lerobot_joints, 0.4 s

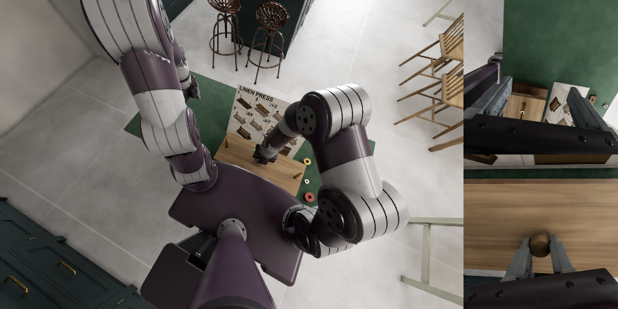R joints -42 18 43 110 19 8 -168, 274 14 145, 0 6 -100, 20 -98 -6, 31. L joints 39 7 16 117 0 39 -128, 306 385 309, 0 0 -100, 100 1 0, 92. Torso joints 806. Base. Camera -8 27 856, 32 16 -93, 45 -89 0
{"right_j1.pos": -41.6, "right_j2.pos": 17.8, "right_j3.pos": 42.5, "right_j4.pos": 109.8, "right_j5.pos": 18.9, "right_j6.pos": 8.1, "right_j7.pos": -168.4, "right_grip.pos": 33, "left_j1.pos": 38.5, "left_j2.pos": 6.7, "left_j3.pos": 16.3, "left_j4.pos": 117.5, "left_j5.pos": 0.1, "left_j6.pos": 39.3, "left_j7.pos": -127.8, "left_grip.pos": 98, "t1.pos": 806.1, "forward.pos": 0.0, "left.pos": 0.0, "turn_left.pos": 0.0}

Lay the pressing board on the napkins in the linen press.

{"right_j1.pos": -41.6, "right_j2.pos": 16.5, "right_j3.pos": 45.4, "right_j4.pos": 108.0, "right_j5.pos": 18.3, "right_j6.pos": 8.2, "right_j7.pos": -167.8, "right_grip.pos": 22, "left_j1.pos": 38.6, "left_j2.pos": 6.8, "left_j3.pos": 14.8, "left_j4.pos": 118.2, "left_j5.pos": 0.1, "left_j6.pos": 39.9, "left_j7.pos": -127.9, "left_grip.pos": 98, "t1.pos": 801.9, "forward.pos": -0.1, "left.pos": 0.0, "turn_left.pos": 0.0}
